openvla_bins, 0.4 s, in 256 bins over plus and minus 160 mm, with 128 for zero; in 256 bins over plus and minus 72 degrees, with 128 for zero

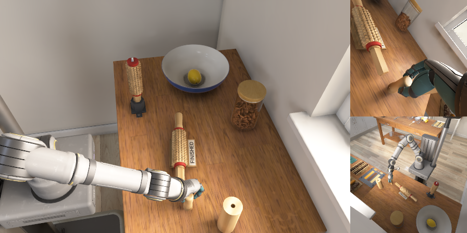R 42 245 913, -1 65 76, 89 -34 30, 24, tips 13 19 105, 21 55 106, 6 56 106. Base. Camera 924, 1 -65 -76

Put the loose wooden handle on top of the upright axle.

128 128 128 128 128 128 21 129 142 125 127 120 126 127 125 126 128 128 128
